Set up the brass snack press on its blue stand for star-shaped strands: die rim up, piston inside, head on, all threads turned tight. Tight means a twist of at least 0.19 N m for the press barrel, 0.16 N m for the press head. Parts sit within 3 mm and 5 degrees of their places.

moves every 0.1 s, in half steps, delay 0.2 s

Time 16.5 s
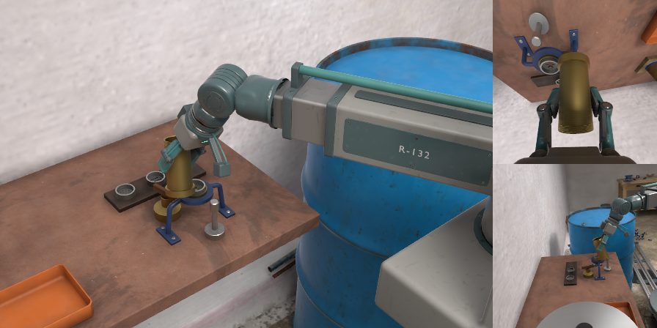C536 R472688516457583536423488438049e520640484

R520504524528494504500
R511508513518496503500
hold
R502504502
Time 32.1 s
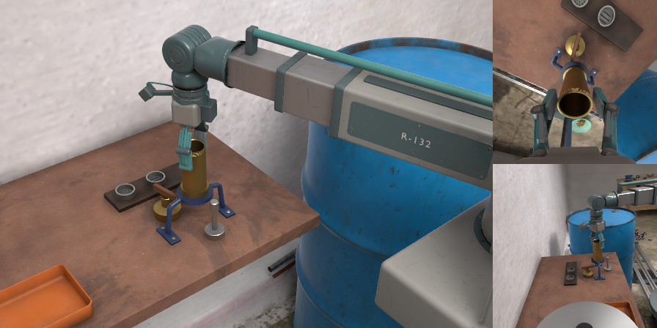C536 R477690522500600500534500594061e498634509

hold
R500500500500476500500
R500500500500448500500
R500500500500410500500
R500500500500382500500
R500500500500364500500
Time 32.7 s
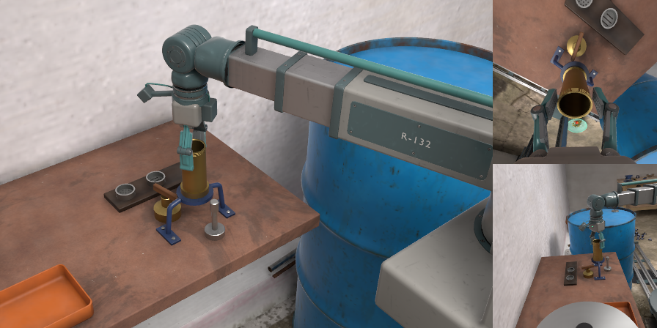C536 R477690522500600500512500599061e498634509

R500500500500356500500
R500500500500352500500
R500500500500352500500
R500500500500352500500
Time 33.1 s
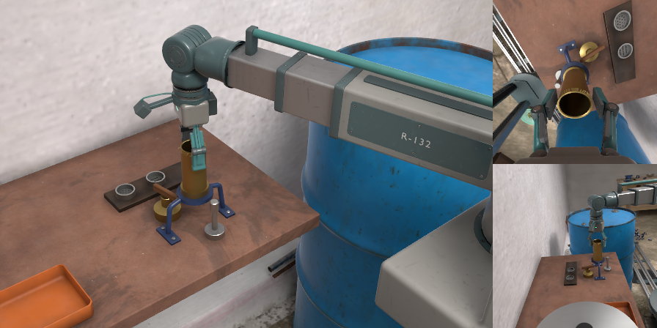C536 R477690522500600500440500580061e498634509

R500500500500352500500
R500500500500352500500
R500500500500352500500
R500500500500352500500
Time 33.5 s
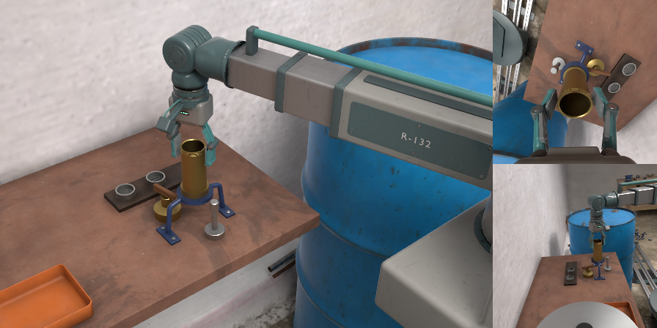C536 R477690522500600500402500521061e498634509

R500500500500352500500
R500500500500352500500
R500500500500352498500
R500500500500352498500
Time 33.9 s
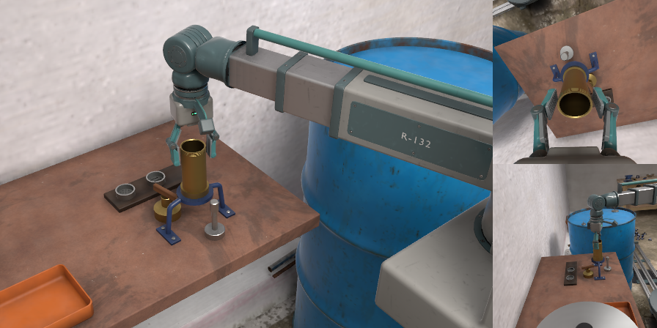C536 R477690522500600500418500443061e498634509

R500502500500350500500
R500502500500350500500
R500500500500352500500
R500500500500352500500
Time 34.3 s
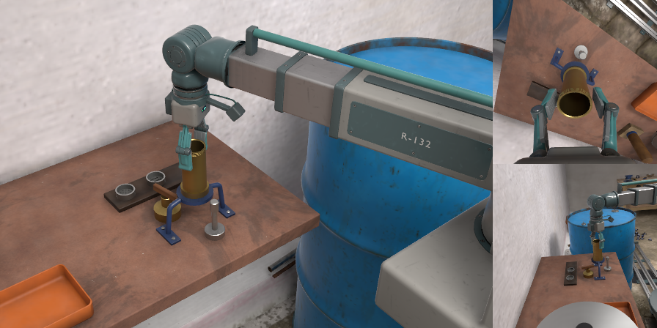C536 R477690522500600500486500401061e498634509

R500500500500352500500
R500500500500352500500
R500500500500352500500
R500500500500352500500
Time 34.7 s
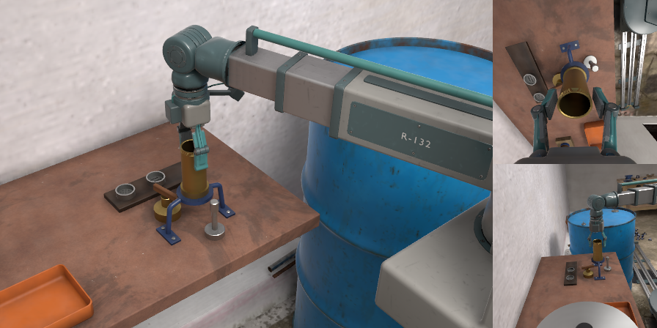C536 R477690522500600500562500422061e498634509

R500500500500354500500
R500500500500374500500
R500500500500400500500
R500500500500436500500
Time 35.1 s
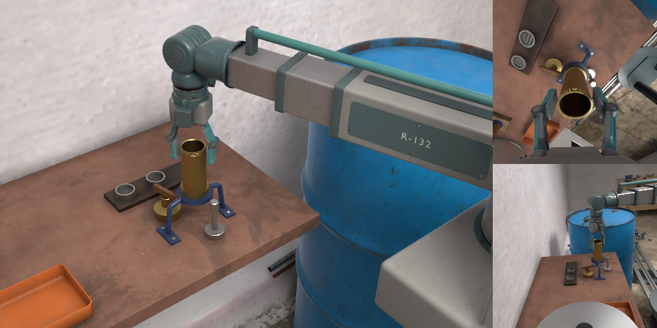C536 R477690522500600500600500491061e498634509

hold
hold
R500500500500496500479
hold
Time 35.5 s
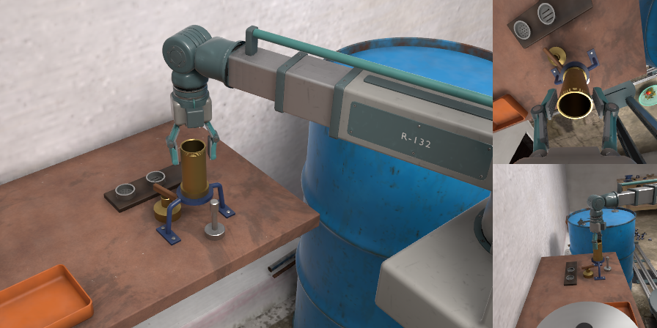C536 R477690522500600500596500527061e498634509

hold
hold
hold
hold
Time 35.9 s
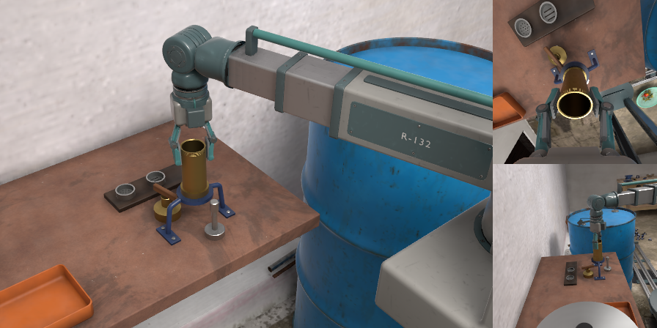C536 R477690522500600500596500527049e498634509

R500500500500504500500
R500500500500524500500
R500500500500552500500
R500500500500588500500
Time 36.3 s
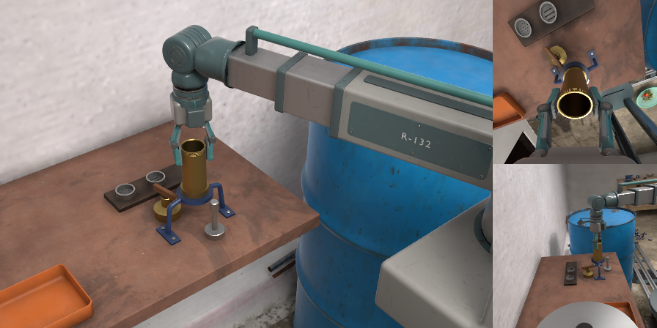C536 R477690522500600500597500524049e498634509

R500500500500618500500
R500500500500636500500
R500500500500644500500
R500500500500646500500
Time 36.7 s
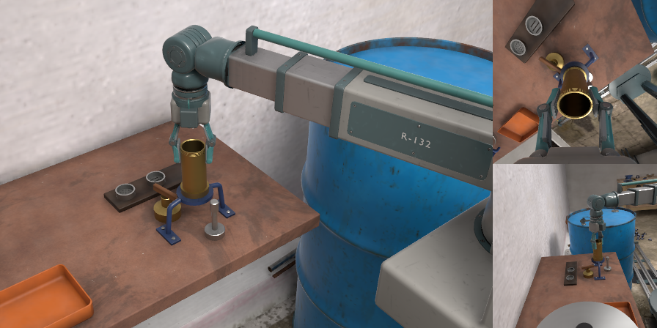C536 R477690522500600500598500478049e498634509

R500500500500648500500
R500500500500648500500
R500500500500648500500
R500500500500648500500
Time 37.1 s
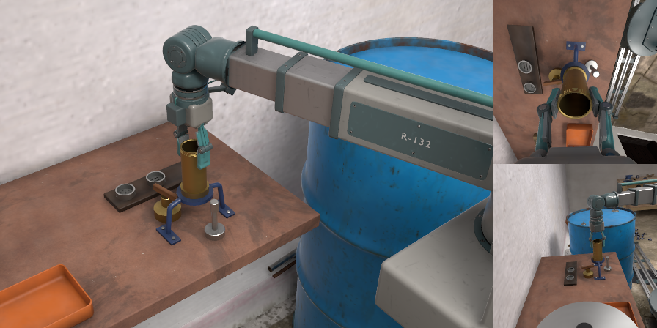C536 R477690522500600500552500415049e498634509

R500500500500648500500
R500500500500648500500
R500500500500648500500
R500500500500648500500
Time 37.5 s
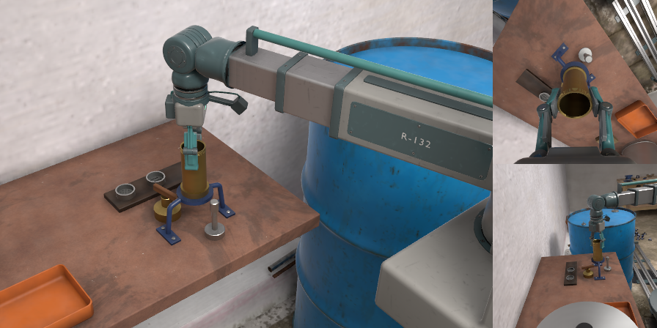C536 R477690522500600500474500404049e498634509

R500500500500650500500
R500500500500650500500
R500500500500648500500
R500500500500648500500
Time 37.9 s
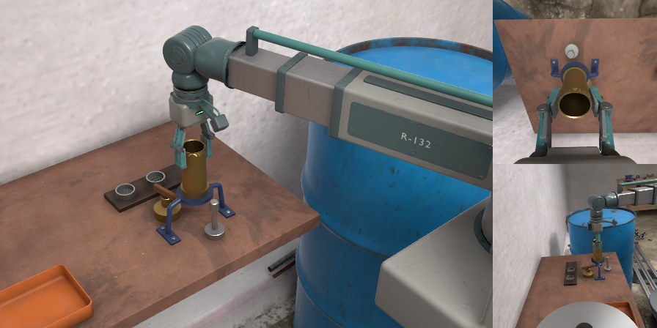C536 R477691522500600500412500453049e498634509

R500500500500648500500
R500500500500648500500
R500500500500646500500
R500500500500638500500
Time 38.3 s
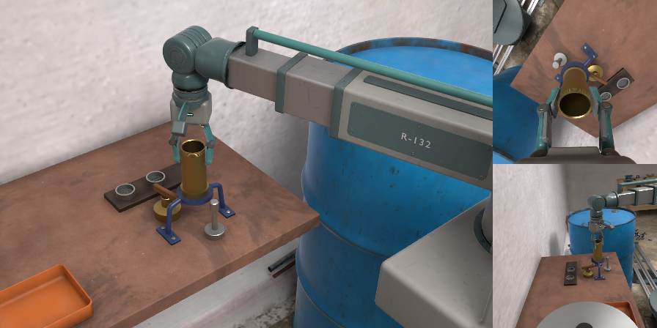C536 R477691522500600500405500533049e498634509

R500500500500626500500
R500500500500610500500
R500500500500594500500
R500500500500580500500
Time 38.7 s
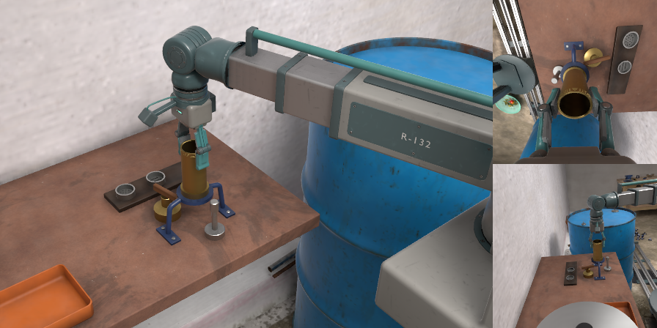C536 R477691522500600500453500588049e498634509

R500500500500568500500
R500500500500556500500
R500500500500544500500
R500500500500532500500
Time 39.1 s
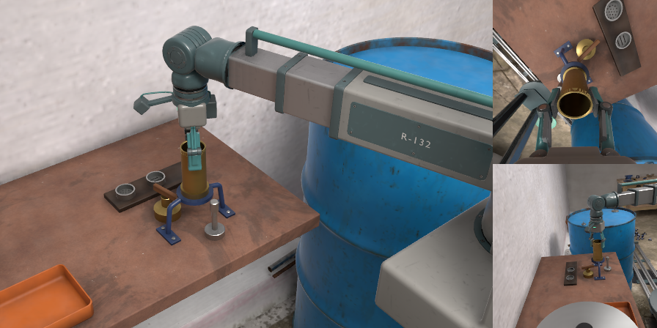C536 R477691522500600500496500600049e498634509

hold
hold
hold
hold
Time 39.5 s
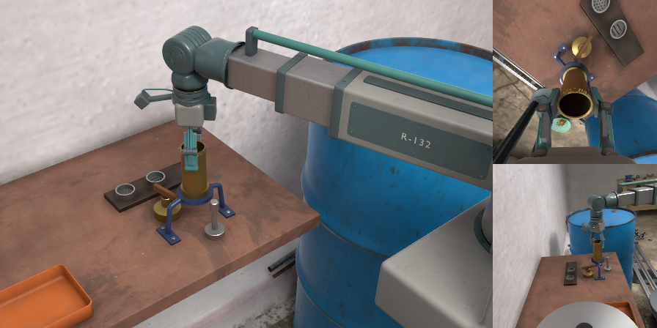C536 R477691522500600500507500600049e498634509

R500500500500504500514
hold
hold
hold
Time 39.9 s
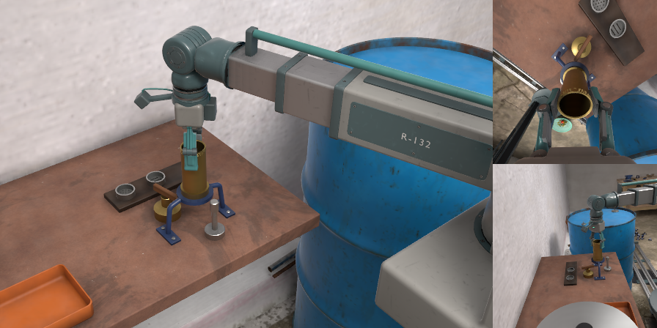C536 R477691522500600500509500600058e498634509

hold
hold
R500498500
R502484500500502502500
R502468500502502504500
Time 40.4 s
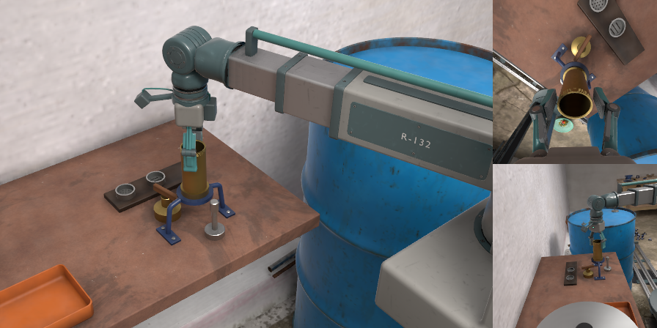C536 R477691522500600500509500600063e498634509

R508444499503506510500
R516428495505510514500
R531432494505512518500
R543452491505512518472
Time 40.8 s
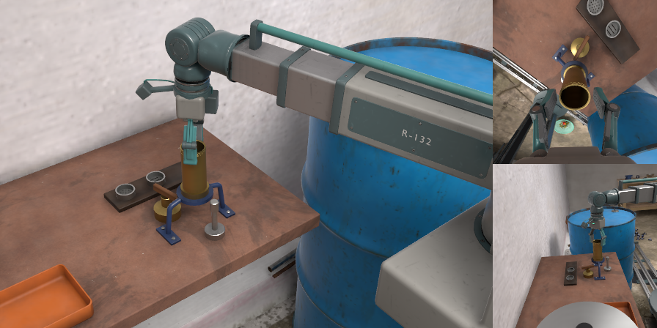C536 R478682522495600502513499599063e501628508

R555488486505512518500
R566524479506514523500
R567564467506516527500
R561594457506518531500
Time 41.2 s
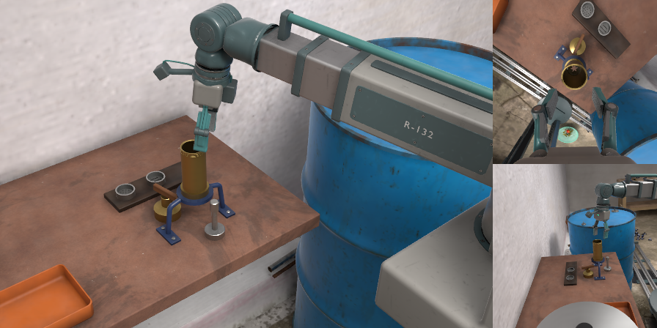C536 R486679520485599505519498598049e515625503

R542610453506520533500
R523598462504516526500
R510564477503510518500
hold
